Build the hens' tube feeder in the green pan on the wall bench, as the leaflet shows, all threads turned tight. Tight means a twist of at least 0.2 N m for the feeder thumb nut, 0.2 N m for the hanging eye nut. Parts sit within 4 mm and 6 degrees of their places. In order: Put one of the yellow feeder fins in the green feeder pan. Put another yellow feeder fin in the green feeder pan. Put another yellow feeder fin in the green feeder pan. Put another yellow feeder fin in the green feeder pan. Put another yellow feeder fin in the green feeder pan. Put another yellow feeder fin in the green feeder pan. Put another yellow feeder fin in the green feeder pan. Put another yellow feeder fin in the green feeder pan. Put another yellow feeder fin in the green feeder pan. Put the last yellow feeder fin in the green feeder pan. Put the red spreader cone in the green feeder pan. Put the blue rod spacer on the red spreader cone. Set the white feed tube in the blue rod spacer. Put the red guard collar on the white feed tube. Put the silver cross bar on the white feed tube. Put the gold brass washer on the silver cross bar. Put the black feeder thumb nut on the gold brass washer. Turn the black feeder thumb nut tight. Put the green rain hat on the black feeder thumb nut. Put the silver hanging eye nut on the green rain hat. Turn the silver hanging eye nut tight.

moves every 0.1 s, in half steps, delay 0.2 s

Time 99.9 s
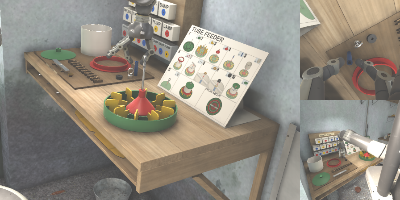C523 R496626657496600500400496496027t500473676i530625657m500524678r470623658e405537633

Rt500504500m500495500
Rt500504500m500495500
Rt500504500m500495500
Rt500504500m500495500
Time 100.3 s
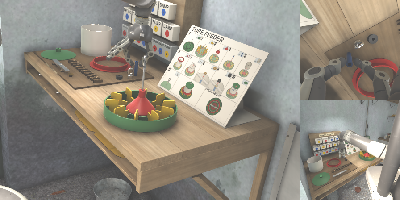C523 R496626657496600500400496496017t500478676i530625657m500518678r470624657e405538633

Rt500500501m500499499
Rt500505498i500497503m500491496r500497503
Rt500510496i500493506m500483492r500493506
Rt500514494i500493506m500479491r500493506
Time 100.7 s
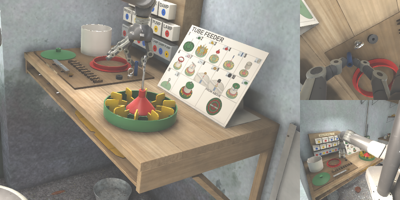C523 R496626657496600500400496496013t500480676i530625657m500516678r470625657e405538634

Ri500492506r500492506
Ri500492506r500492506
Rt500513495i500492506r500492506
R500494500i500492505r500492505
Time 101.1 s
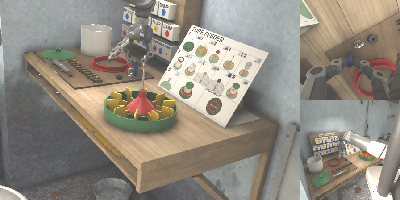C523 R496626657496600500400496496009t500481675i530617664m500514677r470617664e405538634

R500482500i500492505r500492505
R498462498i500492505r500492505e494486501
R500436490500498500500i500492505r500492505
R500418474500494500500i500492504r500492505
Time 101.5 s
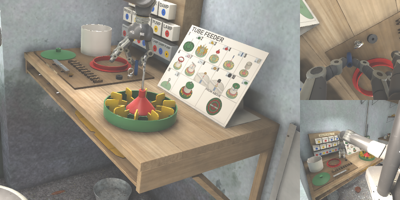C523 R496624657496600500400496496009t500481675i530607670m500514677r470607670e404536634

R502412438500486500500
R502416407500478500500
R503428387500472502500i500496501r500499500
R502438379500470502500
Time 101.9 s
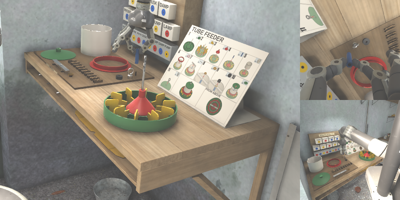C523 R496606647497600500401496488009t500481675i530598675m500514677r470599675e401522630

R503446375498470502500
R503448375498470500500i500499501r500498500
R507448374498472500500
R509446374498478502500r500497501
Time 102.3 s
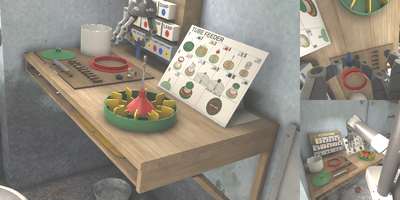C523 R496592621496600499406496466009t500481675i530595676m500514677r470598675e401507620

R513446377498482502500e518468446
R515444377500482500500e519474444
R513442377500484500500e522476439
R512444380500486502500
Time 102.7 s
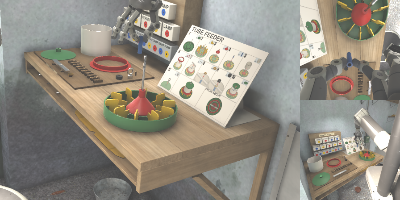C523 R499580593497600498413496450009t500481675i530594677m500514677r470595676e405499607

R514446385498486500500
R514454395498488500500
R508466422500492500500
R505482452500494500500
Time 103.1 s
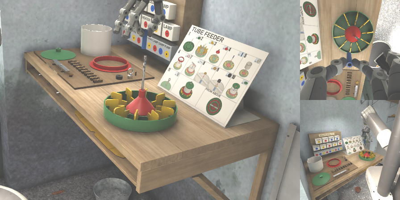C523 R502568566497600498420496440009t500481675i530594677m500514677r470595676e410495593

R503494480
hold
R500500500
hold
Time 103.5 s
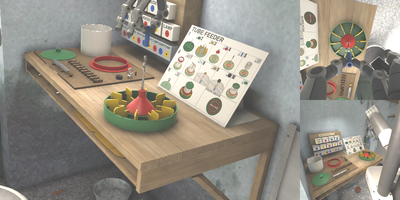C523 R503564557497600498422496437009t500481675i530594677m500514677r470595676e411495589

R500504500
R500516502
R500528502
R500534500
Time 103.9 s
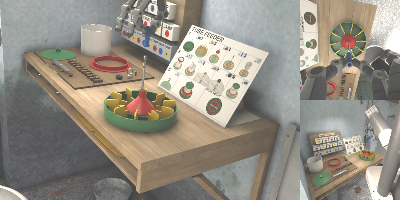C523 R503566557497600497422496437009t500481675i530594677m500514677r470595676e411495589

R500532500498500500500
R500524500
R500514500
R500506498
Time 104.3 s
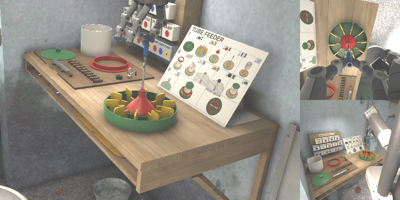C523 R503573557497600497422495437009t500481675i530594677m500514677r470595676e412496591

hold
R500500500
hold
hold
R500516500
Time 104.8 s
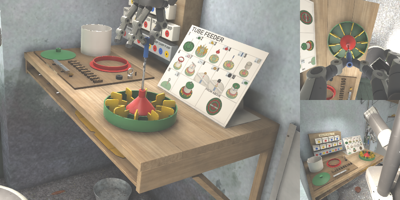C523 R503574557497600497422495438009t500481675i530594677m500514677r470595676e412497591

R500536500
R500554500
R500566500
R500572500
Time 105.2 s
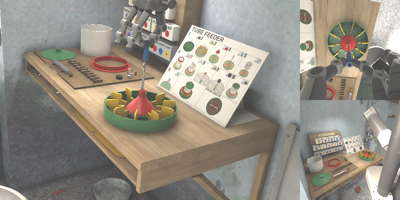C523 R503579557497600497422495438009t500481675i530594677m500514677r470595676e413498592

R500572500
R500566500
R500558500
R500542500
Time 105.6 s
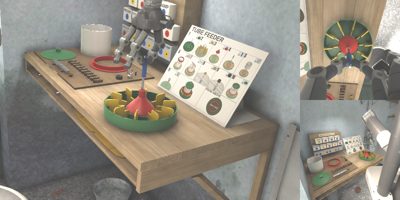C523 R503595557497600497422495437009t500481675i530594677m500514677r470595676e416503594

R500524500t500510496m500485494
R498512500t500503499m500495498
Rt500499500m500501500
R500500500t500498500m500502500
